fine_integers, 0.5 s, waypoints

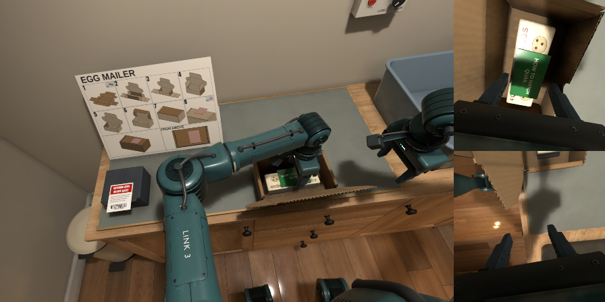R 393 -205 195, 4 -11 -99, 99 16 2, 63. L 460 -11 84, 0 -1 -100, 100 4 0, 72. Base. Camera 163 174 718, 53 2 -85, -10 -99 -8
39310,-20539,19537,19725,23098,-879,6312,45971,-1102,8374,21670,22649,-76,7179,0,0,0

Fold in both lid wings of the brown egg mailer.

33533,-15640,20860,19014,24479,515,5710,45256,-268,19767,19825,24166,-165,7179,1,7,2
